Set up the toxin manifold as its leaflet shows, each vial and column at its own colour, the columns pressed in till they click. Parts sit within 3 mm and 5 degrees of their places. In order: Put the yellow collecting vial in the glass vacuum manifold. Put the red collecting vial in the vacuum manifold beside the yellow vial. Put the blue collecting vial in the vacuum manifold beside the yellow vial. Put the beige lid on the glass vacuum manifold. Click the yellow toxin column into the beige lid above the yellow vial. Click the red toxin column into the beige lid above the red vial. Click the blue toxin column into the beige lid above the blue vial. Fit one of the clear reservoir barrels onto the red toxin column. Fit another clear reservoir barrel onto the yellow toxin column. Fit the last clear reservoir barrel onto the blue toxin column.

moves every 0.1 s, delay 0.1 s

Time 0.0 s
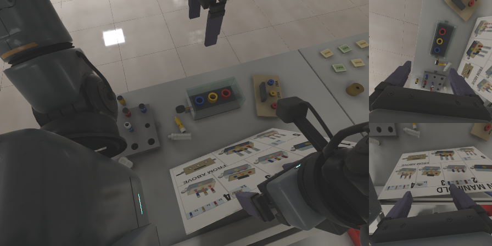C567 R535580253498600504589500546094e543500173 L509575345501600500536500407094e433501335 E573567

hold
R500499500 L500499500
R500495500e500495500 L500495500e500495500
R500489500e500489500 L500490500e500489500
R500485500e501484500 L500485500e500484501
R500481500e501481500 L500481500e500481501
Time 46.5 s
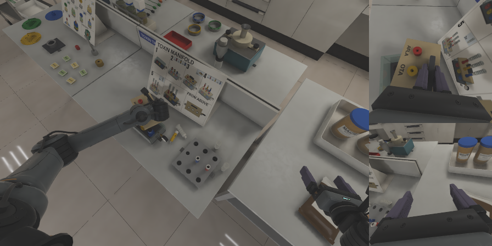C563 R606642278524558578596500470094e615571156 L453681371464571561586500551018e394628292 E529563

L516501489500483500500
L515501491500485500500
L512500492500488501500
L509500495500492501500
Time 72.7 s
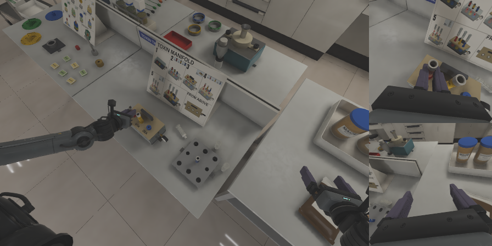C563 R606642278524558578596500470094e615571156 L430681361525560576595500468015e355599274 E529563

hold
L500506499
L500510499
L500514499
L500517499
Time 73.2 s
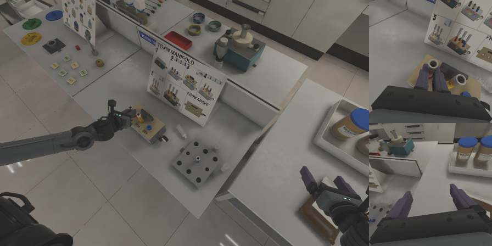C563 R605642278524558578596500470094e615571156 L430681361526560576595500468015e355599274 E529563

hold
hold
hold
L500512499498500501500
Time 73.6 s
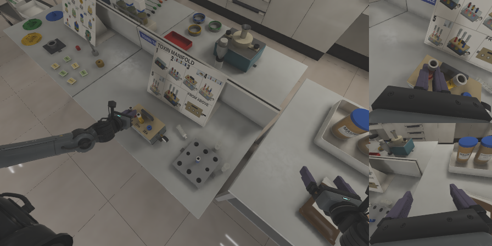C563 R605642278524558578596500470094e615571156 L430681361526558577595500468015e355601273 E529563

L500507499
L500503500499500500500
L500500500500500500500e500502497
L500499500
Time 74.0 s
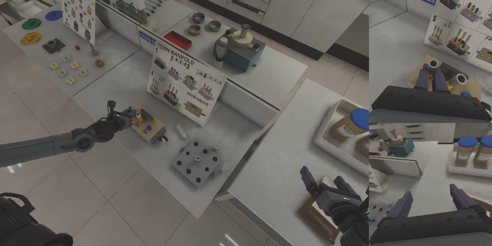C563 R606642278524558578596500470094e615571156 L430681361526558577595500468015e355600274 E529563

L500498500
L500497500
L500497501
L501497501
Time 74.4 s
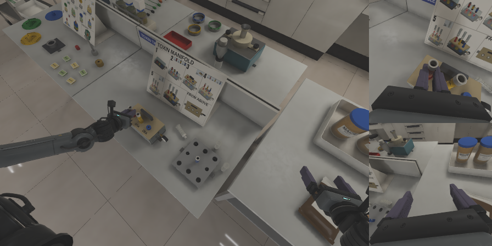C563 R606642278524558578596500470094e615571156 L430681361525558577595501468015e355600273 E529563

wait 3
L500499500
hold
hold
L500501500
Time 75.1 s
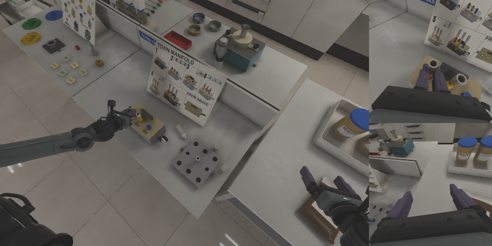C563 R606642278524558578596500470094e615571156 L430680361526558577595501468015e355600273 E529563

L500503500500500499517
hold
hold
hold
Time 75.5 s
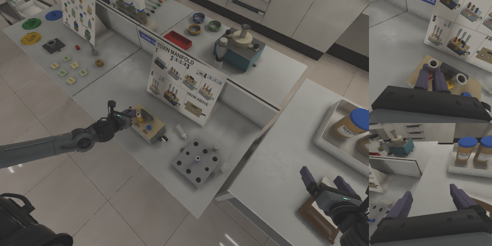C563 R606642278524558578596500470094e615571156 L430681361526558577595500468017e355601273 E529563

hold
hold
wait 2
L497496492
L494491484
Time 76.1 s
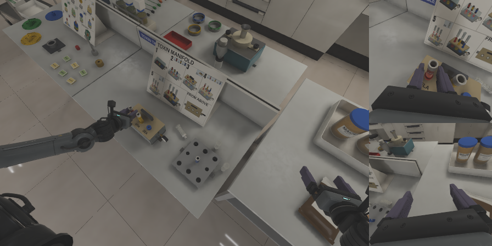C563 R606642278524558578596500470094e615571156 L430681361526558577595500468032e355601273 E529563

L492485479
L492479478
L496474485
L502472493500500500510e520437547
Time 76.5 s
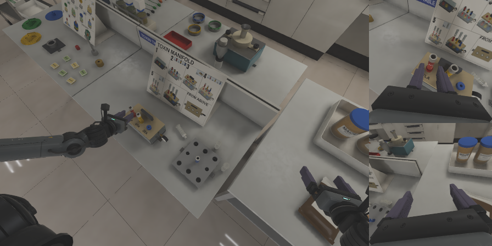C563 R606642278524558578596500470094e615571156 L426675353526558577595500468032e352585278 E529563

L509477495500502500500
L514485492500503500500
L524498484500505500500
L532506480500508501500
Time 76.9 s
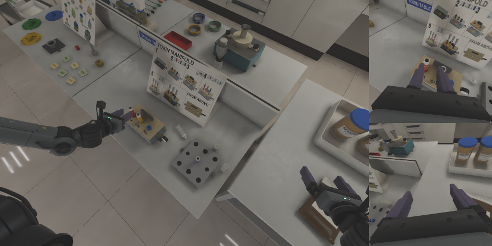C563 R606642278524558578596500470094e615571156 L430665349528558576594500466033e359566292 E529563

L537512475500509501500e480567452
L543512474500510500500e493567458
L548512472499511500500e504560468
L546513471499511500500
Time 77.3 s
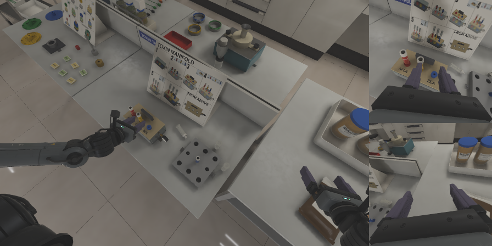C563 R606642278524558578596500470094e615571156 L446669339537559572589500454042e352592274 E529563

L546513471500512500500
L546513471500512500500
L545513471499511500500e520534493
L545513470499511500500e522532495
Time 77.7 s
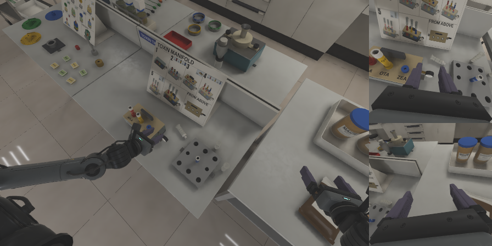C563 R606641278524558578595500470094e615571156 L467674326549559564579501439042e359614265 E529563

L545512471500511500500e524532492
L545513470499511500500
L543513472499510500500
L539512474500510500500
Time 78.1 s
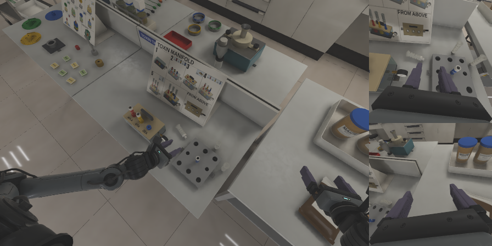C563 R606641278524558578595500470094e615571156 L487680313558560555568500427042e369628262 E529563

L534509477500509500500
L525507483499506500500
L517505489499504500500
L511504493500503500500
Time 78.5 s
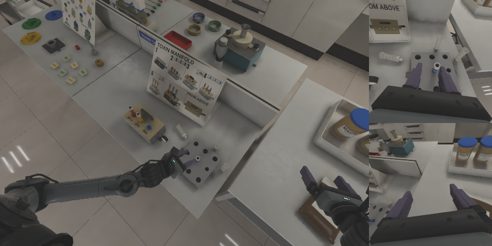C563 R606641278524558578596500470094e615571156 L502684303565560547559500419042e379637260 E529563

L506502496500502500500
L503501497
hold
hold
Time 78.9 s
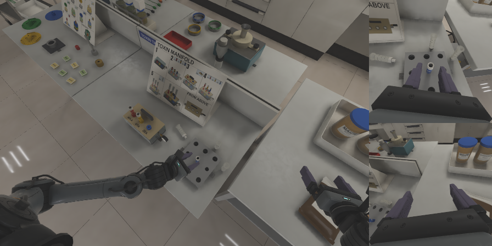C563 R606642278524558578596500470094e615571156 L506685301566560545556500417042e382638260 E529563

hold
hold
L502506501500500500494
L504513503
L507519504
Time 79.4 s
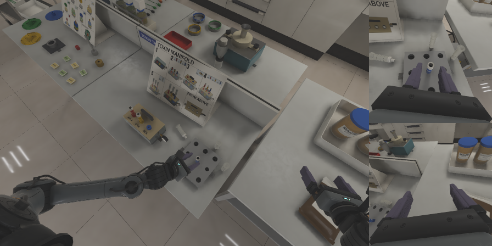C563 R606642278524558578596500470094e615571156 L506687301566561545556500417042e382638260 E529563

L509523506
L508523506
L507520504
L505515503
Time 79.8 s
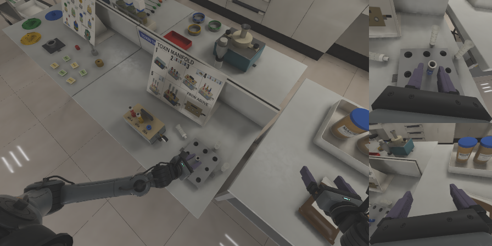C563 R606642278524558578596500470094e615571156 L510697304566560545556500417036e387642260 E529563

L504510502
L502505501
hold
hold
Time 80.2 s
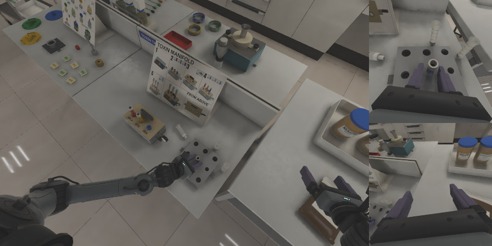C563 R606642278524558578596500470094e615571156 L511700304566560545556500417036e390643260 E529563

L500501500500500500464
hold
hold
hold
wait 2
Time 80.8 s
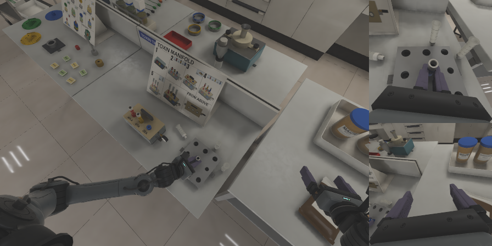C563 R606642278524558578596500470094e615571156 L511700304566560545556500417016e390643260 E529563

hold
hold
L500501501500500501500
hold
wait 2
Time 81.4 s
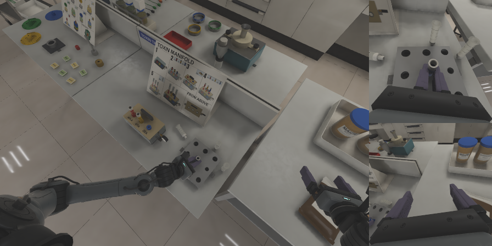C563 R606642278524558578596500470094e615571156 L511700304566560545556500417015e390643260 E529563

L499492501e498499498
L498483501
L493481505500498500500
L484483511500496500500
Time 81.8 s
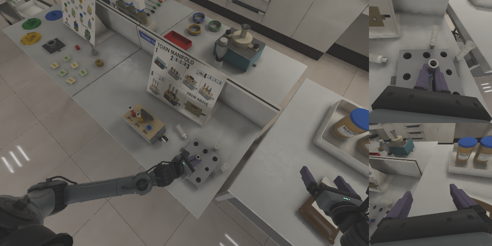C563 R606642278524558578596500470094e615571156 L510696305566561545556500417015e389643260 E529563

L472483518500493500500
L462483524500491500500
L457483528500489500500
L455482530500488500500e473479502
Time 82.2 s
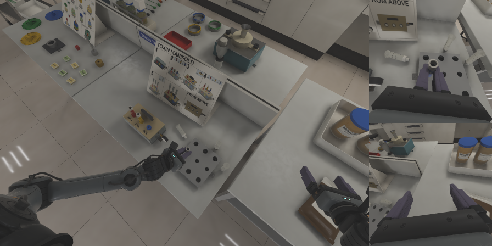C563 R606642278524558578596500470094e615571156 L497688313560561552565500424015e380637261 E529563

L455482530500488500500
L454483529500488500500
L454483530501489500500
L454484529501489500500
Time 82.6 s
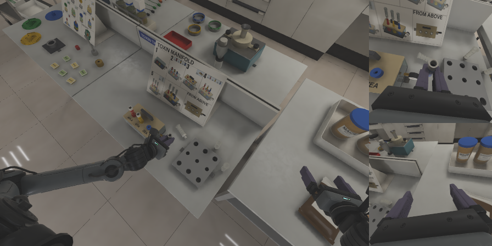C563 R606642278524558578596500471094e615571156 L476681326550561562578500437015e368626263 E529563

L456487528500489500500
L460492526500489500500
L467495521500491500500
L475498516500493500500
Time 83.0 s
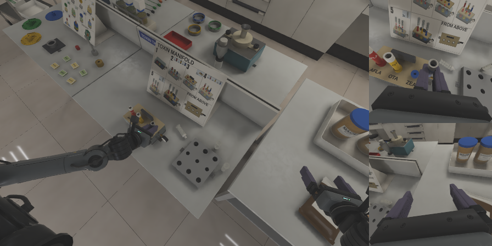C563 R606642278524558578596500471094e615571156 L458676338539561569587500451015e359612268 E529563

L483499511500496500500
L490500506500497500500
L495500503
L498501501
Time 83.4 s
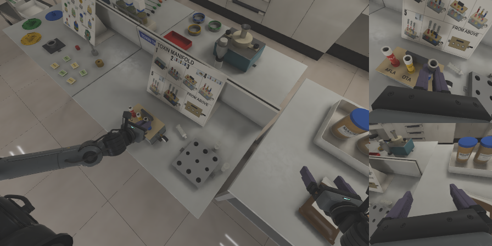C563 R606642278524558578596500470094e615571156 L451675342535561571590500456015e356607269 E529563

L499500501
hold
hold
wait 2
L501505500500500501500
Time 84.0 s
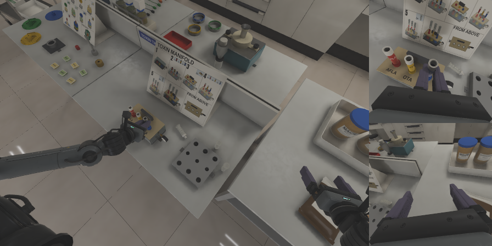C563 R606642278524558578596500470094e615571156 L451675343535561571590500456015e356606269 E529563

L501510499
L501510499
L499509500
L500508500
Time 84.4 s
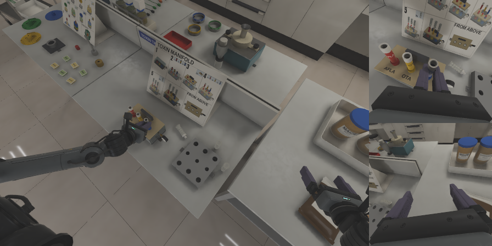C563 R606642278524558578596500470094e615571156 L451678343534561572590500456015e357609268 E529563

L500508500
L500505500
hold
hold
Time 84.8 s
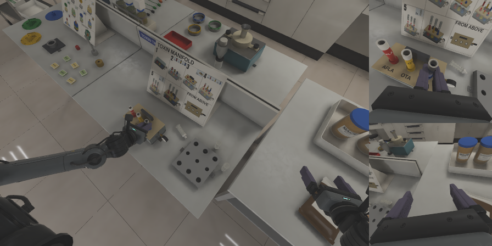C563 R606642278524558578596500470094e615571156 L451681343535561572590500456015e358611267 E529563

L500506500
L500510500
L500514500
L500517500
L500517500
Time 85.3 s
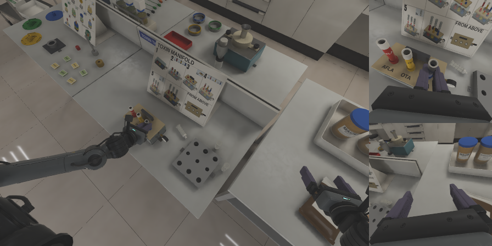C563 R605642278524558578596500470094e615571156 L451681343535560572590500456016e358612267 E529563

hold
hold
L500512500498500501500
L500507500499500501500
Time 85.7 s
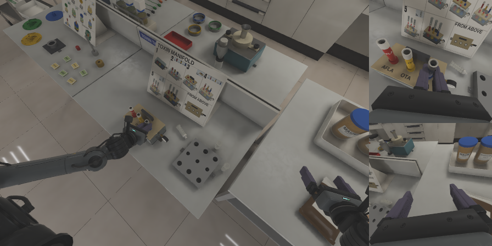C563 R605642278524558578596500470094e615571156 L451681343536558573590500456015e358613266 E529563

L500504500499500501500
L500500500e500501498
L500499500500500500500e500501497
L500498500
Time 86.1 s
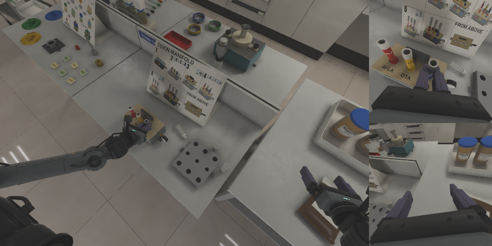C563 R606642278524558578596500470094e615571156 L451681343535558573590500456015e358612266 E529563

hold
L501497501
L500497501
L500497501
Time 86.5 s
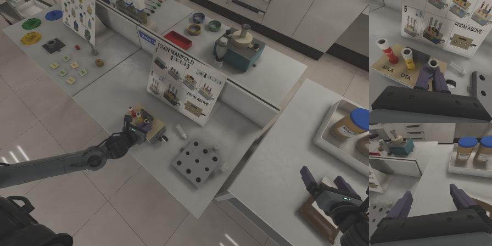C563 R606642278524558578596500470094e615571156 L451681342536559573590500456015e358612266 E529563

hold
hold
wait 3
L500501500
L500503500501500501517
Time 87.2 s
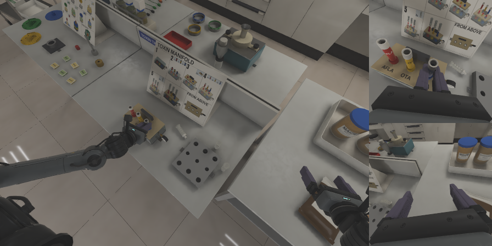C563 R606642278524558578596500470094e615571156 L451680343536559573590499456015e358612266 E529563

hold
L499500500500500500500
hold
hold
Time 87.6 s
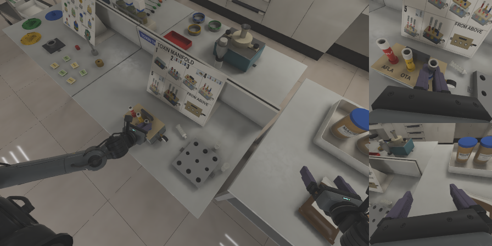C563 R606642278524558578596500470094e615571156 L451681343535559573590500456022e358613266 E529563

hold
L500501500
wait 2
L497496492
L493491484500500500517
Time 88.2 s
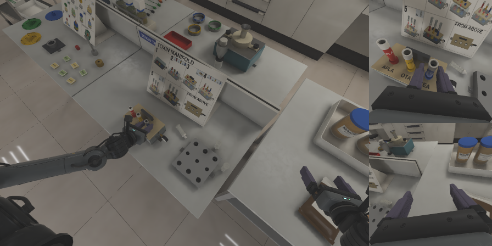C563 R606642278524558578596500470094e615571156 L451681343535559573590500456032e358613266 E529563

L490489478498498500500
L492489476496496500500
L499495480492493499500
L505502486489490499500
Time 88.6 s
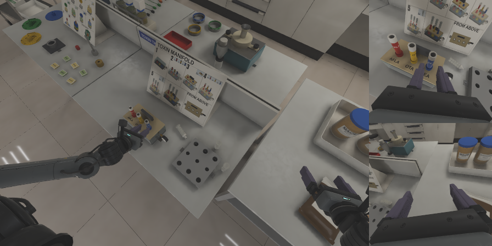C563 R606642278524558578596500470094e615571156 L448677334533561572591499459035e354605265 E529563

L510504490487488499500
L512506492486488499500
L512506496486488499500e517531493
L513506498487489500500e527544483
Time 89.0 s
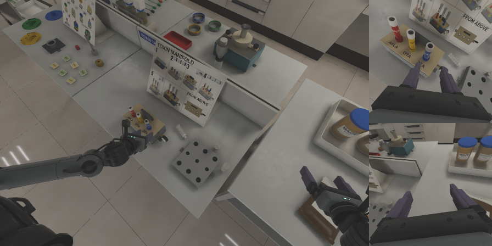C563 R606642278524558578596500470094e615571156 L451678329523573564597491476049e357612264 E529563

L513507500489490500500e539554476
L513507502490491500500e550556476
L513507503490492500500e564556474
L513506503490492499500e579552472
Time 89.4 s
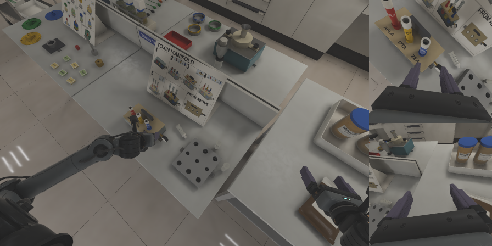C563 R605642278524558578596500470094e615571156 L457680329514583554599487494049e373633256 E529563

L514507502490492499500e588544473
L515507502490492500500e590531478
L517508503488490500500e590518486
L520509504487489500500
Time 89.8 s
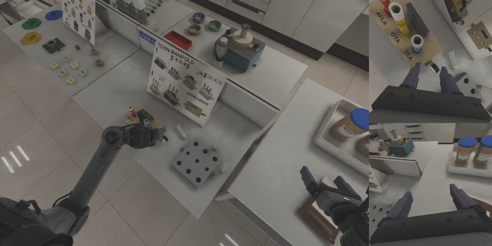C563 R606641278524558578595500470094e615571156 L463683331509590542599486509049e409652245 E529563

L521508504486488500500
L520507504486488500500
L521508504486488499500
L521508505487488499500
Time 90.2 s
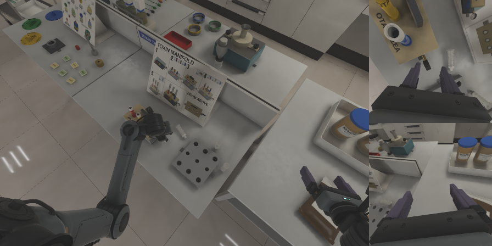C563 R606642278524558578595500470094e615571156 L471687332504597523595489529049e439652246 E529563

L521508507487488500500
L522509509487488500500
L523512514489490499500
L522516518491492499500
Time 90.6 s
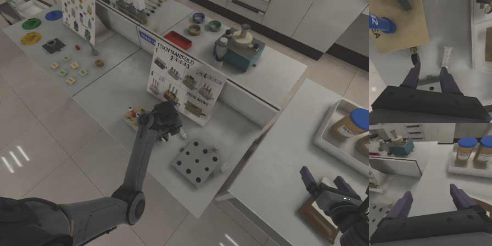C563 R606642278524558578596500470094e615571156 L481691336503600503588496548049e450649256 E529563

L517515519495495500500
L512512516
L507509511
L503506507
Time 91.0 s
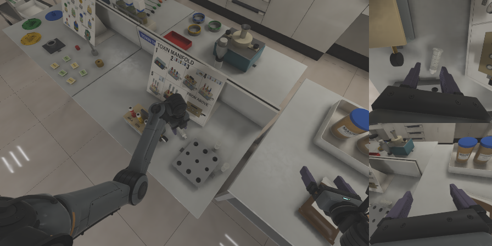C563 R606642278524558578596500470094e615571156 L489697343503600495584501555049e450645269 E529563

L502503504
L501501502
hold
hold
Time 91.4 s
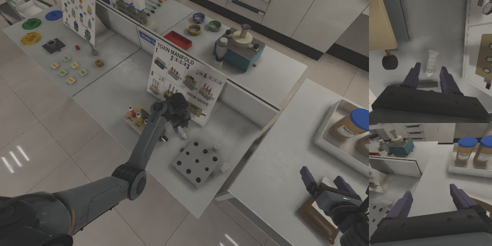C563 R606642278524558578596500470094e615571156 L490699345503600495584500555049e449644272 E529563

hold
L501507500500500500493
L502514500
L501518500
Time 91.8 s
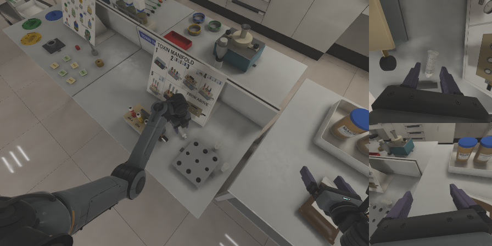C563 R606642278524558578596500470094e615571156 L490701345503600495584500555049e448644272 E529563

L501519499
L500516499
L500512499
L500506500
